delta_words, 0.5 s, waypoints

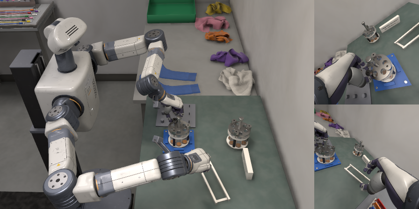R 93 887 704, 1 95 31, 84 -18 51, 38, tips 14 20 125, 24 73 125, 6 73 125, -10 40 66, -22 39 60. L 38 958 1023, 0 100 0, -99 0 -17, 10, tips 15 -30 125, 15 -65 125, 7 -45 71, -10 -41 64, -21 -40 58. Camera 1069, -3 65 76, 100 4 0

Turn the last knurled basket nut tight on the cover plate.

R left 1 down 1 away 1 tipaway 0t500500500i500500500m500501500r500500500l501501499 L right 0 cw 1 close 10t497487498i504511498m500500499r500500499l500500500
